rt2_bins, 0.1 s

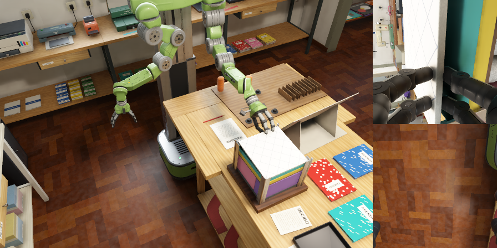R 128 -474 806, 2 -13 -99, 0 99 -13, 126, tips 18 -74 147, 18 74 147, -18 74 147, -18 -74 147. L 818 106 1091, 89 0 -45, -45 -1 -89, 5, tips 19 12 147, 18 -9 145, -18 -10 145, -18 12 147. Base. Camera 1530 -565 2070, -67 25 -70, 40 92 -6

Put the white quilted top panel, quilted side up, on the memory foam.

0 128 128 128 128 128 128 0 128 128 128 128 128 128 128 128 128 128 128 128 128 128 128 128 128 128 255 128 130 128 128 126 128 128 126 128 128 130 129 128 128 128
